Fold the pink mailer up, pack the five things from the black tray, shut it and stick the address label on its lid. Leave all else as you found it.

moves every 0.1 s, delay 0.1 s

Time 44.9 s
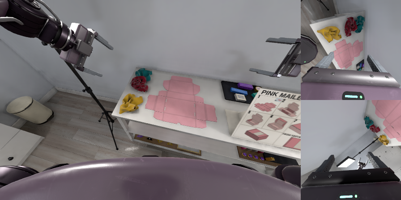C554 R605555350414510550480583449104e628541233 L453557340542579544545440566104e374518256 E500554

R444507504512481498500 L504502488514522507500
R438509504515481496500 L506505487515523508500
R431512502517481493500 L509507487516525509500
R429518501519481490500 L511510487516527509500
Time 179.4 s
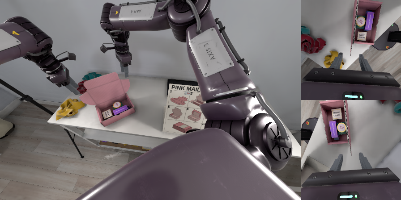C552 R458595375491599491449503586050e522515330 L401595341512599503551496414051e412516262 E467553

R496535496 L504535500
R498531496 L504530500
R500517496 L503516498
L502504496
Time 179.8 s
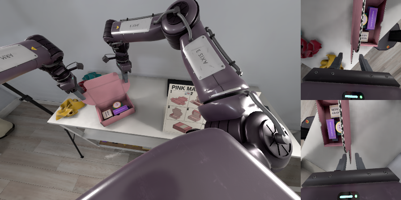C553 R457609373493599489447506585026e520522332 L403609342513599500549494413051e412523265 E467553

hold
hold
hold
hold
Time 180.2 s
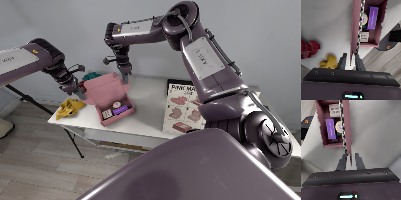C552 R457610373492599489447505585026e520522332 L403610342513599501549494413026e411524265 E467553

hold
hold
hold
hold
R500499497
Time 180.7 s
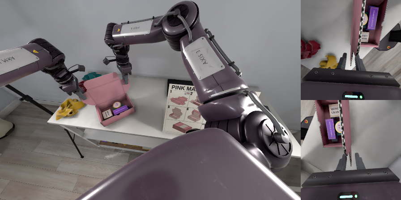C552 R457610373492599489447505585026e520522332 L403610342513599501549494413026e411524265 E467553

L501498498
R500499498
hold
hold
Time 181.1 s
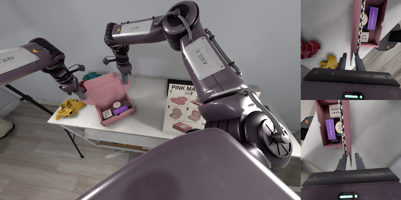C552 R456610373492599489447505585026e520522332 L403610342513599501549494413026e411524265 E467553

R501499498500500500474 L500500497500500499474
hold
hold
L501499498
hold
